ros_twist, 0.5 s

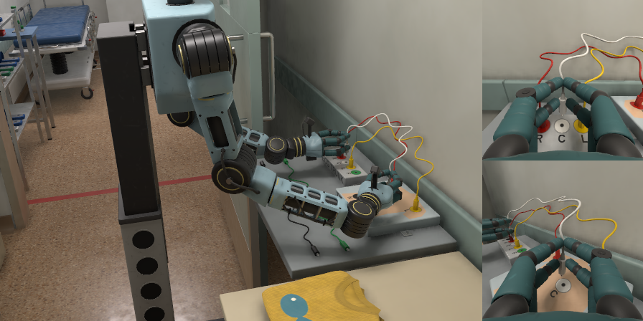R 537 -167 104, 70 71 0, 71 -70 0, 0, tips 19 -5 131, 19 9 132, -19 11 131, -19 -12 130. L 527 111 105, 100 1 1, 1 -100 0, 0, tips 18 7 131, 19 -7 132, -19 -11 131, -19 12 131. Base. Camera -62 -1286 750, 17 89 -42, 98 -21 -5

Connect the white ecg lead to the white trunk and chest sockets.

right_twist: {linear: {x: -0.001, y: 0.001, z: 0.000}, angular: {x: 0.01, y: -0.01, z: 0.00}}
right_gripper: {position: 0.000}
right_thumb: {thumb_x: 0.000, thumb_y: 0.000, thumb_z: 0.000}
right_index: {index_x: 0.000, index_y: 0.000, index_z: 0.000}
right_middle: {middle_x: 0.000, middle_y: 0.000, middle_z: 0.000}
right_ring: {ring_x: 0.000, ring_y: 0.000, ring_z: 0.000}
left_twist: {linear: {x: -0.001, y: 0.000, z: 0.000}, angular: {x: 0.00, y: 0.00, z: 0.00}}
left_gripper: {position: 0.000}
left_thumb: {thumb_x: 0.000, thumb_y: 0.000, thumb_z: 0.000}
left_index: {index_x: 0.000, index_y: 0.000, index_z: 0.000}
left_middle: {middle_x: 0.000, middle_y: 0.000, middle_z: 0.000}
left_ring: {ring_x: 0.000, ring_y: 0.000, ring_z: 0.000}
cmd_vel: {linear: {x: 0.000, y: 0.000}, angular: {z: 0.000}}
